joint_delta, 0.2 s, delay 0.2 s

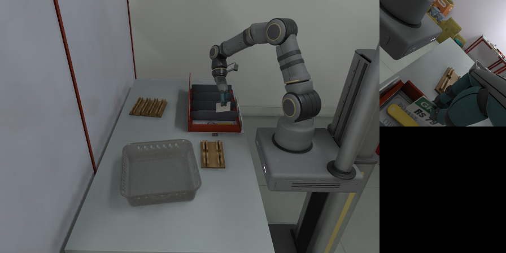R joints 66 29 18 97 15 88 -142, 303 -214 113, -6 6 -100, -1 100 6, 0, tips 12 33 104, 20 42 106, 5 45 105. Torso joints 569. Base. Camera 432 897 731, 1 -83 -55, -100 -2 0

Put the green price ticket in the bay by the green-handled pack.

R582536429420585487600500t502508497i500499499m500498499 B500500500
